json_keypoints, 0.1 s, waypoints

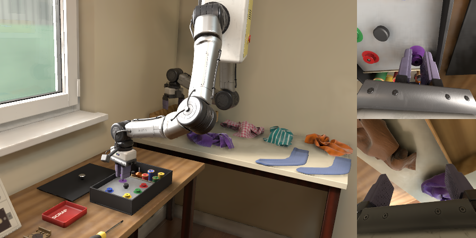R 291 -312 197, 0 0 -100, -62 -78 -1, 94. L 307 358 68, 0 0 -100, 89 -46 0, 19. Base. Camera -171 1535 638, 22 -94 -26, -97 -24 6
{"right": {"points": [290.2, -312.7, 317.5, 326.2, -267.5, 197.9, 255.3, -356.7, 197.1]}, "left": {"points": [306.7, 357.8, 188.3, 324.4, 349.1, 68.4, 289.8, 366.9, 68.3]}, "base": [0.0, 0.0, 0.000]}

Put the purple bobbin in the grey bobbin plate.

{"right": {"points": [289.3, -312.9, 317.2, 326.6, -267.0, 198.2, 256.3, -356.6, 196.1]}, "left": {"points": [307.4, 357.7, 175.4, 316.0, 353.1, 55.4, 298.0, 362.1, 55.4]}, "base": [-0.3, 0.0, 0.000]}
